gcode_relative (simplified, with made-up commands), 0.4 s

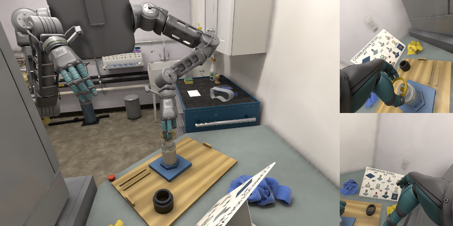R 466 -90 433, 12 31 -94, 99 3 14, 96, tips 15 -12 123, 21 106 124, 4 106 125, -13 107 122. L 420 148 190, 0 0 -100, -94 34 0, 53, tips 14 -13 124, 24 -81 125, 6 -80 125, -11 -43 55. Base. Camera 1035 -87 589, -84 34 -43, 41 91 -7

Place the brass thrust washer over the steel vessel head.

T2 G91 G1 X0.6 Y-1.0 Z-5.4 A-0.4 B1.4 C-0.5 S38.3
